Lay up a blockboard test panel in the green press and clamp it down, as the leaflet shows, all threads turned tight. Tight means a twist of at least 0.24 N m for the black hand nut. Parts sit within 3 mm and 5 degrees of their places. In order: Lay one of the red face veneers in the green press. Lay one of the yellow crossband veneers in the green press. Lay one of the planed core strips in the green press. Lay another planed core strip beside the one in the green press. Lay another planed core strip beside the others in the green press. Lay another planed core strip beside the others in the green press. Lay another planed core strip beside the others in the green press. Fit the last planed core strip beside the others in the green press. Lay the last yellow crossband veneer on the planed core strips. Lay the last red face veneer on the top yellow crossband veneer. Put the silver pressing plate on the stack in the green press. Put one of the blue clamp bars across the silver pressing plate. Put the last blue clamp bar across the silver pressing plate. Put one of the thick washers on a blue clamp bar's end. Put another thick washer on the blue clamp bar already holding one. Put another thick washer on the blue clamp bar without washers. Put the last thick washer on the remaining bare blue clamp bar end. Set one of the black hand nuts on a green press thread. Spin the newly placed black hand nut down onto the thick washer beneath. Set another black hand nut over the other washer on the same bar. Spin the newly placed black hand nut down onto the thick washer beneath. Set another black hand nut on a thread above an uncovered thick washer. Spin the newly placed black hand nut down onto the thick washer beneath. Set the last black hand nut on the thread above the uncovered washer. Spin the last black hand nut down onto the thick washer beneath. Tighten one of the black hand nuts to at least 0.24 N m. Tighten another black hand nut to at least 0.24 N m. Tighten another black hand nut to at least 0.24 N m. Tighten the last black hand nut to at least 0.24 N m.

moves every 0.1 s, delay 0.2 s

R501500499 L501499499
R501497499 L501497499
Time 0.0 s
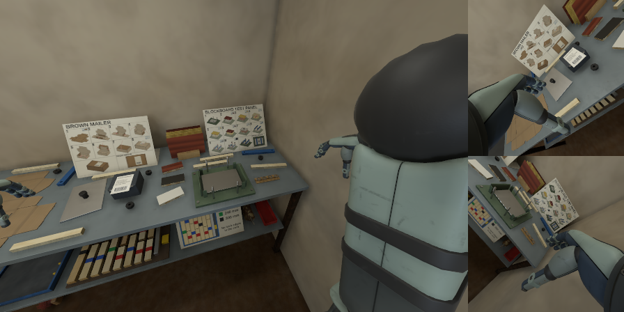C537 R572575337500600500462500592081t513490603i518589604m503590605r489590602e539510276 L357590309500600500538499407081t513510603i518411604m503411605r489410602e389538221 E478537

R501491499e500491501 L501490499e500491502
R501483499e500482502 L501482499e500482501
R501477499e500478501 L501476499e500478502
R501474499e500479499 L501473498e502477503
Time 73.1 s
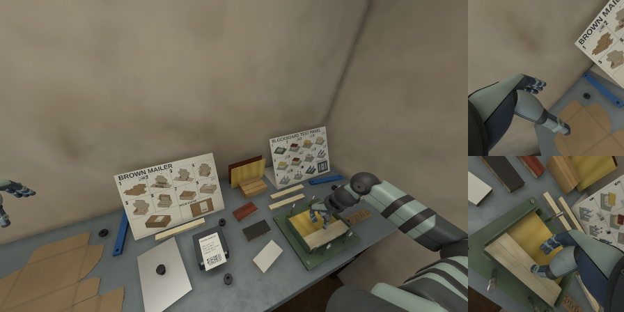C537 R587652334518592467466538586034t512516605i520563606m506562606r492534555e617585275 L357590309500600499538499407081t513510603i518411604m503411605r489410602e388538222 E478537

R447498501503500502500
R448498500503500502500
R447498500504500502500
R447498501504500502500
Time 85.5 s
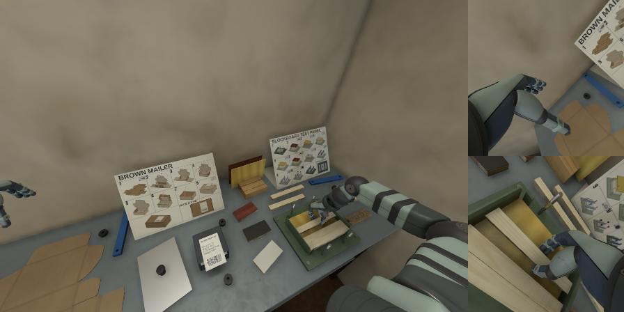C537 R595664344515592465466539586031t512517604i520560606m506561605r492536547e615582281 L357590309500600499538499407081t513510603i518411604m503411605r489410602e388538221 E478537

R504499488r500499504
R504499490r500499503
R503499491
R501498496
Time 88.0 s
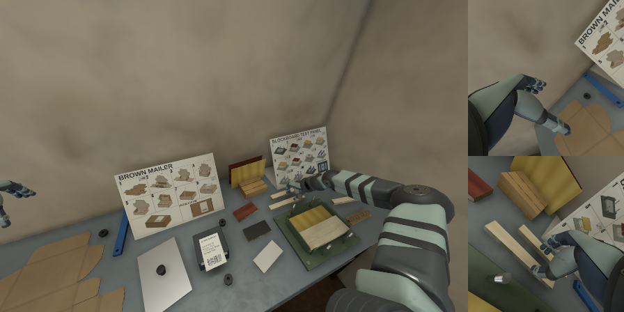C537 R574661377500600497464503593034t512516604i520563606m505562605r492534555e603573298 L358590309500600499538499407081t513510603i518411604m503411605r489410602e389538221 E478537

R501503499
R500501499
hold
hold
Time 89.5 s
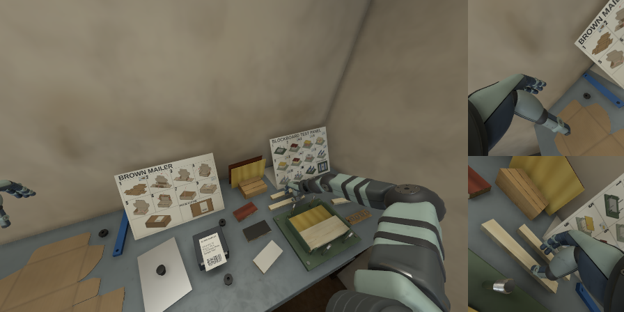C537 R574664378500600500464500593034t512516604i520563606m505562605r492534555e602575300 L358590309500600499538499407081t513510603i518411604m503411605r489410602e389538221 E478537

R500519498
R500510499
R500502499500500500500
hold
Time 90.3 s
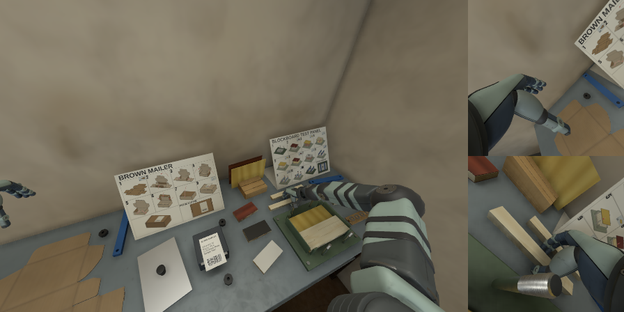C537 R574675377500600500463500593033t512516604i520562606m505562605r492534555e598579304 L358590309500600499538499407081t513510603i518411604m503411605r489410602e389538221 E478537

Rt500504500i500493500m500495500
Rt500504499i500496499m500498499
Rt501512496i499493497m500494497r500500498
Rt502521493i498490496m500492496
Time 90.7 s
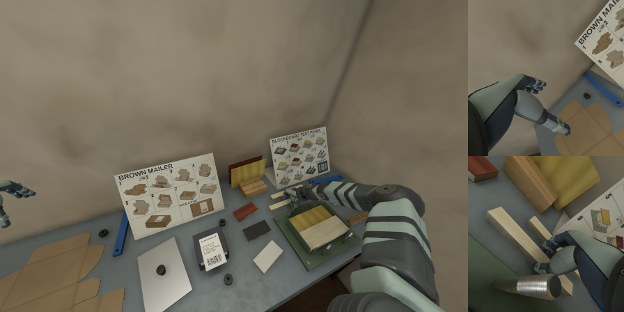C537 R574675377500600500463500593022t513522605i520556606m505556606r492534555e598579304 L358590309500600499538499407081t513510603i518411604m503411605r489410602e389538221 E478537

Rt502522492i498490496m500492496r500500497
Rt502522493i499488497m500490497
Rr500500498
Rr500500498
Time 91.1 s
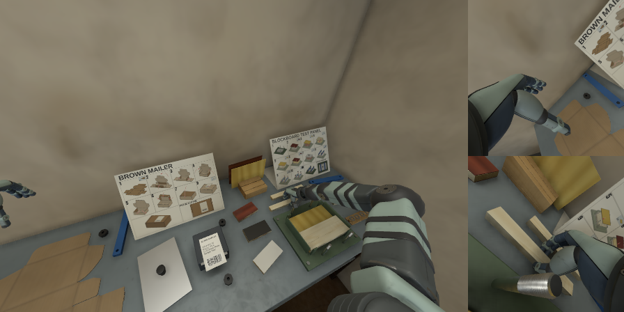C537 R574675377500600500463500593020t513523604i520555605m505555605r492534553e598579304 L358590309500600499538499407081t513510603i518411604m503411605r489410602e389538221 E478537

Ri498488496m499490496r500500498
R500497498
R500489498t503521493r500500498
R500477499
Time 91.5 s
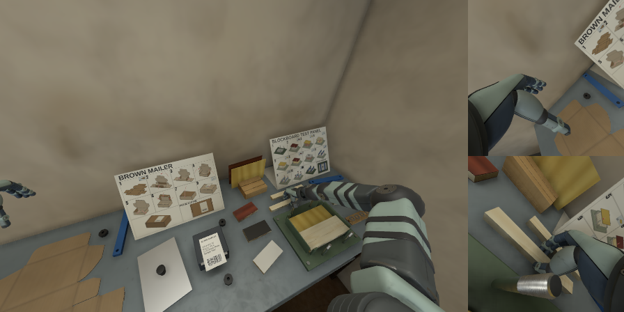C537 R574675377500600500463500593020t513523604i521554606m506555605r492534551e598579304 L358590309500600499538499407081t513510603i518411604m503411605r489410602e389538221 E478537

R500464499
R500454498t503522492r500501498e515488483
R501451495
R504452492
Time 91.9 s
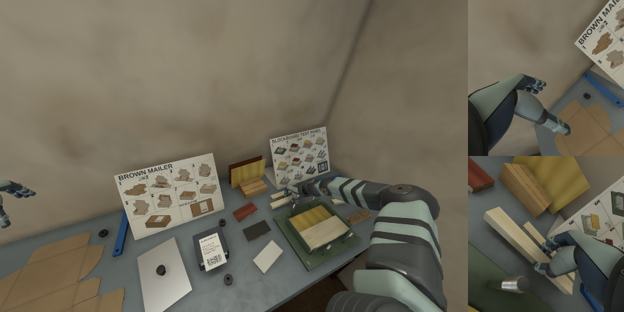C537 R574666377500600501463499593019t513523604i521554606m506555605r492534549e602575300 L358590309500600499538499407081t513510603i518411604m503411605r489410602e389538221 E478537

R509458486
R515466478t503521493r500501500
R520479470
R524491464
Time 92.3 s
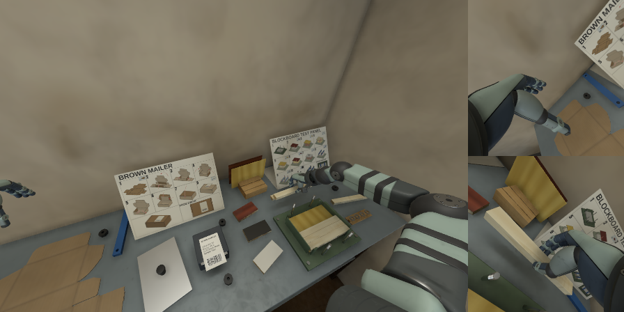C537 R576645374500600501463499593019t513523604i521554606m506555605r492535547e610573290 L358590309500600499538499407081t513510603i518411604m503411605r489410602e389538221 E478537

R526500461
R526508461500500500500e507537464
R522515467e504526468
R516517475e501519477
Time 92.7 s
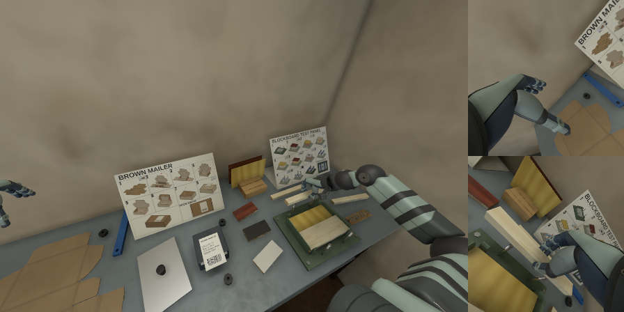C537 R586640360500600501463499593019t513523604i521554606m506555605r492536547e617591274 L357590309500600499538499407081t513510603i518411604m503411605r489410602e388538221 E478537

R509514486
R504510494
R501505498
R500502499
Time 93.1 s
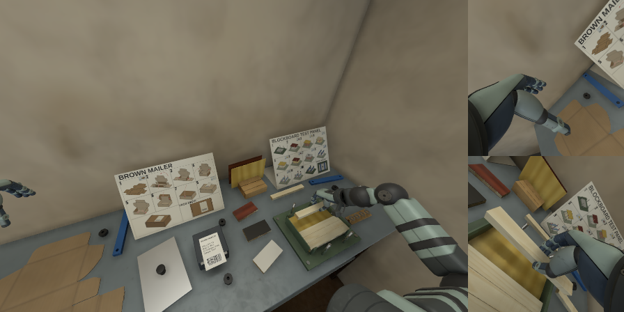C537 R593646349500600501463499593019t513523604i521554606m506555605r492536547e617600263 L357590309500600499538499407081t513510603i518411604m503411605r489410602e388538222 E478537

hold
hold
hold
hold
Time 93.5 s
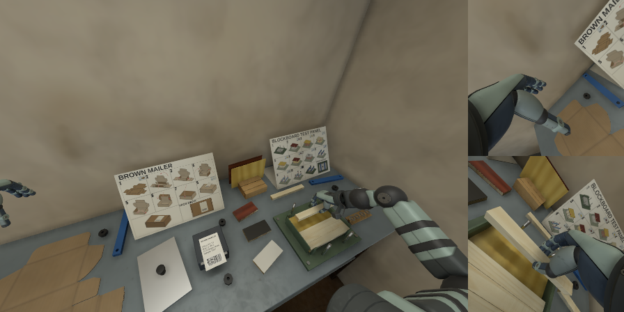C537 R593648349500600500463500593019t513523604i521554606m506555605r492536547e618600263 L357590309500600499538499407081t513510603i518411604m503411605r489410602e389538221 E478537

hold
hold
hold
R499500499
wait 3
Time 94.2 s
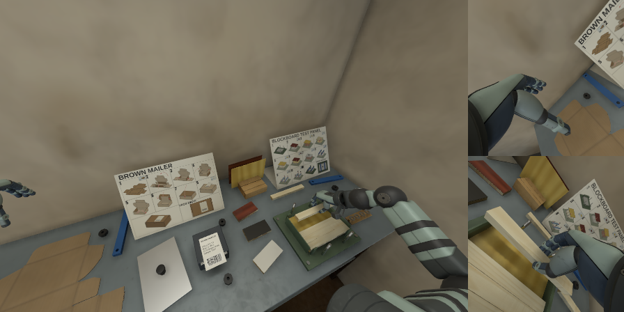C537 R593649349500600500463500593019t513523604i521554606m506555605r492536547e617600263 L357590309500600499538499407081t513510603i518411604m503411605r489410602e389538221 E478537

R500511499500499500500
R500523499
R500525500
R500523500500499500500
R500518499
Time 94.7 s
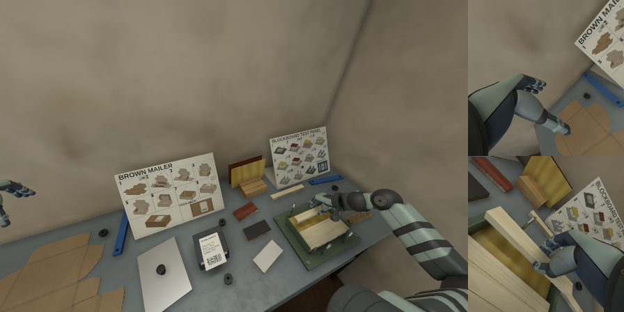C537 R593654349500600500462500593019t513523604i521554606m506555605r492536547e617601262 L357590309500600499538499407081t513510603i518411604m503411605r489410602e389538222 E478537

R500514499501500500500e497508499
R500512499e497507500
R500511499t502517495i498491497m499493497
R500506498t501506499i499497499m500498499
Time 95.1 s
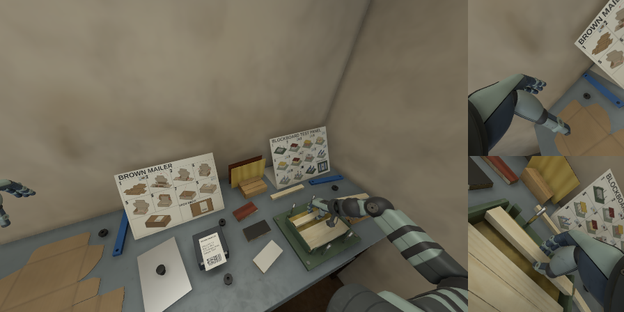C537 R593663349500600500462500592019t513523604i521554606m506555605r492536547e617603262 L357590309500600499538499407081t513510603i518411604m503411605r489410602e389538221 E478537

Rt500499500i501500500m500501500
R500500498i501500500
Rt500499500i500501500m500501500
Rm500501500
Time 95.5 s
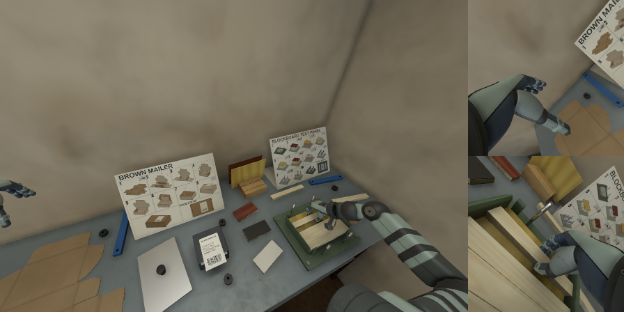C537 R593666349500600500462500592022t513522605i520556606m505556605r492536547e616605262 L357590309500600499538499407081t513510603i518411604m503411605r489410602e388538221 E478537

Rt500497500i499503500m500503500
Rt500495500i499507500m500505500r500499502
Rt500497500i500505500m500504500r500499504
Ri500502500m500502500r500499504
R500499499499500500500r500499505
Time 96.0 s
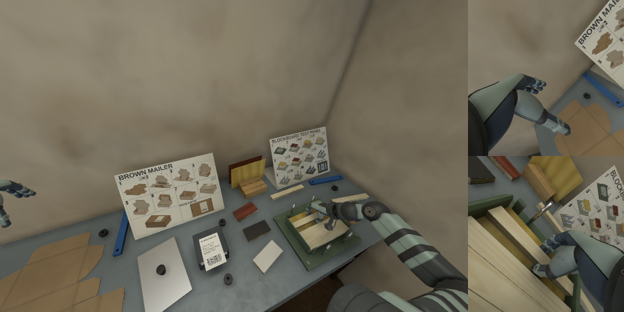C537 R593666349500600500462500592031t513517605i520561606m506560605r492535548e616605262 L357590309500600499538499407081t513510603i518411604m503411605r489410602e388538221 E478537

R499498501493500497500r500499504
R498497502486500494500r500499503
R498496503484500493500r500500502
R500496502484500493500
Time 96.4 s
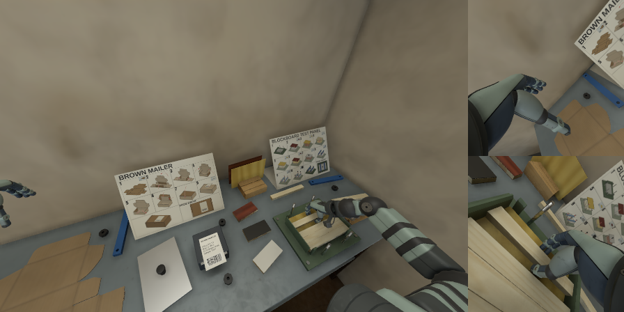C537 R593666349503600493462508592032t513517605i520562606m506561605r492534554e616602266 L357590309500600500538499407081t513510603i518411604m503411605r489410602e388538222 E478537

R502495501484501493500e485430550
R503494500485501493500e473434549
R500497496490500495500e478465531
R500498493
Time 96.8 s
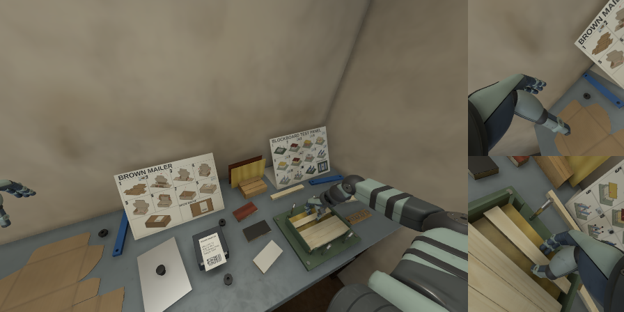C537 R593664350513594469465534587032t513517605i520561606m506561605r492534555e613578285 L357590309500600499538499407081t513510603i518411604m503411605r489410602e388538221 E478537

R503499489500500500500
R505499488
R505499489
R504499490
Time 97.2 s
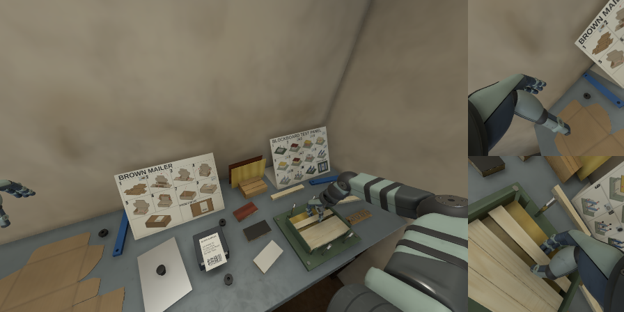C537 R594664347516592463466540585032t513517605i520561606m506561605r492534555e610571290 L358590309500600499538499407081t513510603i518411604m503411605r489410602e389538221 E478537

R501498495e505510495
R499497499
R499497500
R499497500
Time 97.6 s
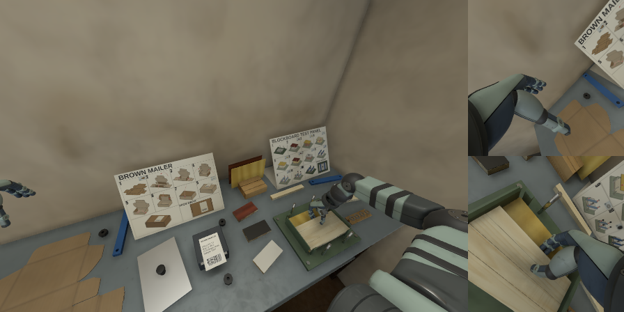C537 R595664344516592463466540585032t513517605i520562606m506561605r492534555e613577285 L357590309500600499538499407081t513510603i518411604m503411605r489410602e388538221 E478537

hold
hold
hold
hold
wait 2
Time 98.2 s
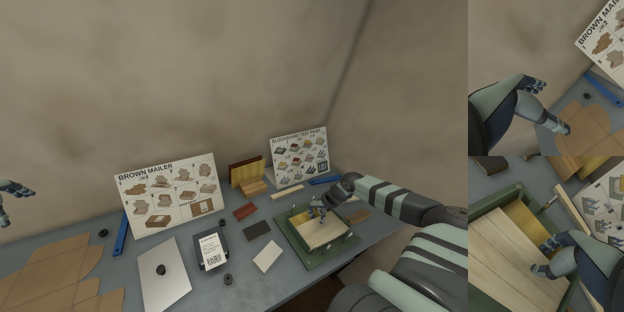C537 R595663345516592463466540585032t513517605i520562606m506561605r492534555e612576286 L357590309500600499538499407081t513510603i518411604m503411605r489410602e389538221 E478537

R500488498
R499478499501500501500t500499500i500501499m500501500
R496478508502500502500e500497502
R494483519504500502500
R490492532507500502500
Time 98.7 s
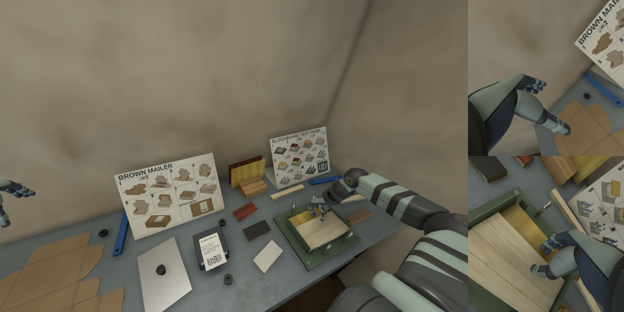C537 R594658346515592464465539585033t513517605i520562605m506562605r492534555e613579284 L357590309500600499538499407081t513510603i518411604m503411605r489410602e389538221 E478537

R486501542510500503500
R484507546511499505500
R485509546512499506500
R486510545513500505500
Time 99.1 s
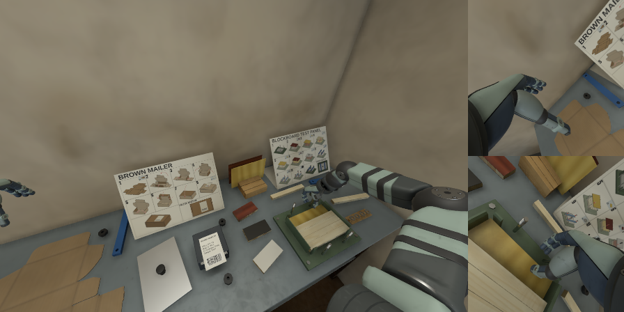C537 R589656362511596475464528589034t513516605i520562605m506562605r492534555e607568293 L357589309500600499538499407081t513510603i518411604m503411605r489410602e389538221 E478537

R486510544513500505500
R486510542511500505500
R487509537509500504500
R490506527506500502500
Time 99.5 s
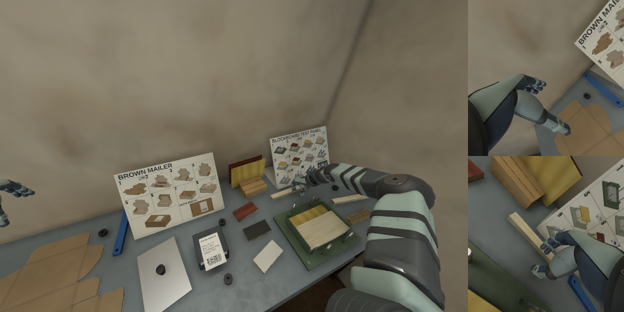C537 R583661383503600492462509592034t513516605i520562605m506562605r492534555e597570304 L358589309500600499538499407081t513510603i518411604m503411605r489410602e389538221 E478537

R495503516504500501500
R498500508
R499499503
R500499500501500500500
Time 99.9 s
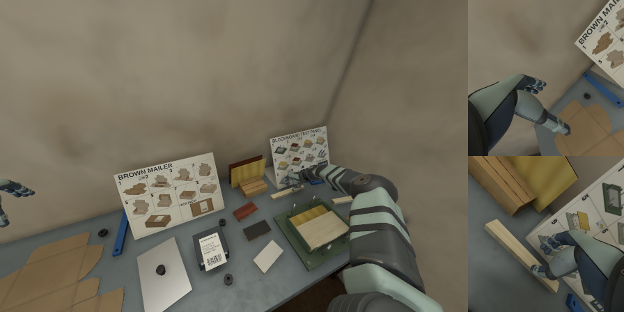C537 R579664394500600499461501592034t513516605i520562605m506562605r492534555e589577311 L358589309500600499538499407081t513510603i518411604m503411605r489410602e389538220 E478537

hold
hold
hold
R500512498
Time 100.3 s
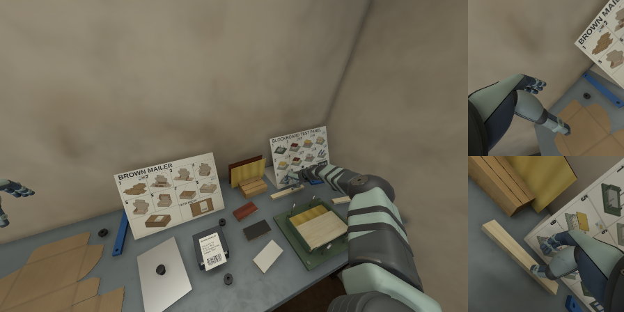C537 R579664395500600500461500592034t513516605i520562605m506562605r492534555e588578312 L358589309500600499538499407081t513510603i518411604m503411605r489410602e389538221 E478537

R500524497
R500525498
R500518499
R500510498
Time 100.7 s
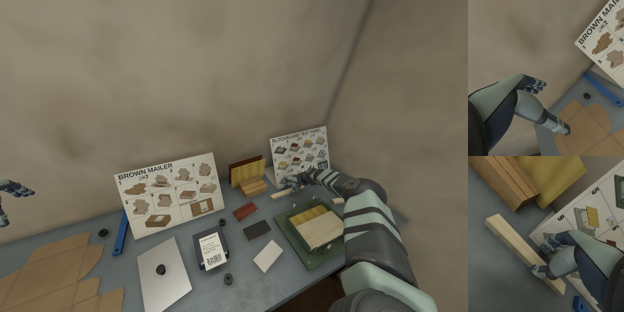C537 R579671394500600500461500592034t513516605i520562605m506562605r492534555e586582313 L358589309500600499538499407081t513510603i518411604m503411605r489410602e389538221 E478537

R500502498
hold
Rt500502500i500499500m500498500
Rt500506500i500496500m500494500
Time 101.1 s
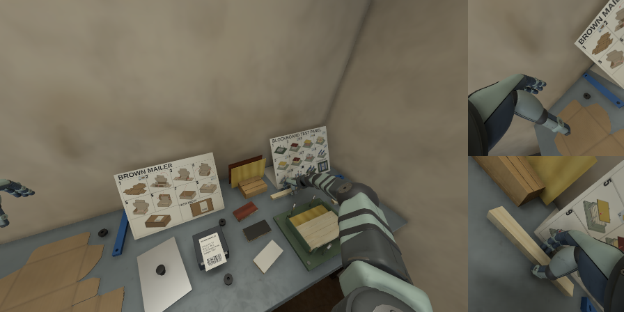C537 R579675394500600500461500592034t513516605i520562605m506562605r492534555e584587313 L358589309500600499538499407081t513510603i518411604m503411605r489410602e389538221 E478537

Rt500509500i500492500m500491500
Ri500490500m500495500
Rt500502500i500496500m500497500
Rt500504499i499500500m500497499
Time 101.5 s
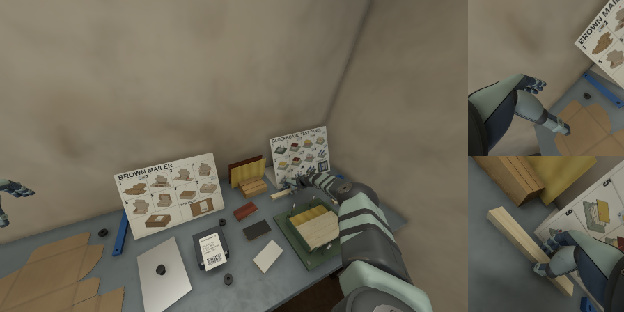C537 R579675394500600500461500592023t513522605i520557605m506556606r492534555e584587313 L358589309500600499538499407081t513510603i518411604m503411605r489410602e389538221 E478537

Rt501513496i499497498m499493497r500500498
Rt502520493i499492497m499490496
Rt502521492i499490497m499489495r500500497
hold
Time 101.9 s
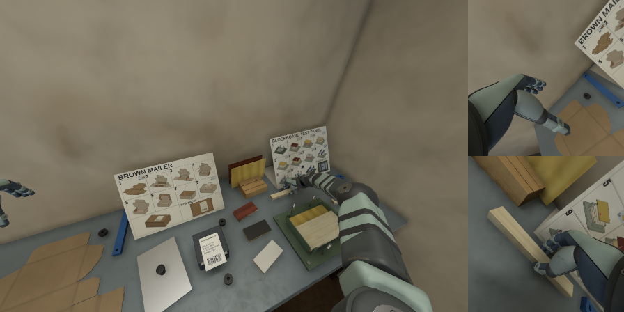C537 R579675394500600500461500592021t513523604i520556605m505556605r492534554e584587313 L358589309500600499538499407081t513510603i518411604m503411605r489410602e389538221 E478537

Rt501520493r500500498
Rm500489496r500500498
Rr500500498
R500497499
R500487499r500500498
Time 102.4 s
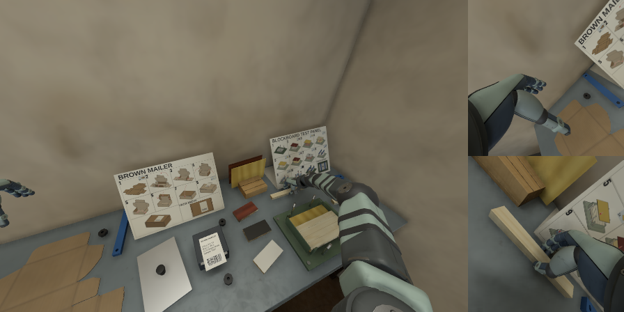C537 R579675394500600500461500592020t513523604i520556605m505555605r492534551e584587313 L358589309500600499538499407081t513510603i518411604m503411605r489410602e389538221 E478537

R500475498
R501461496
R502452492r500501498
R504451485500499500500e523469482
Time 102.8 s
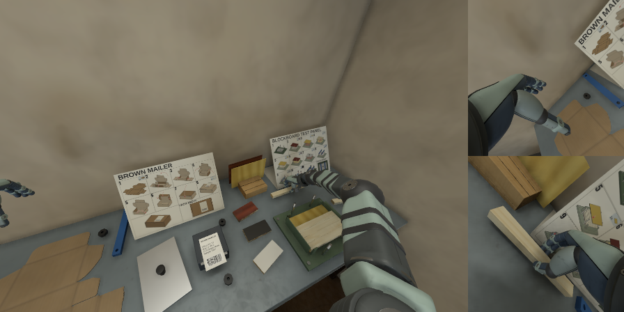C537 R579669394500600500461500592020t513523604i520556605m506555605r492534549e586582312 L358589309500600499538499407081t513510603i518411604m503411605r489410602e389538220 E478537

R507456477
R511464467
R513471460r499501500
R513477456499499501500e538522456
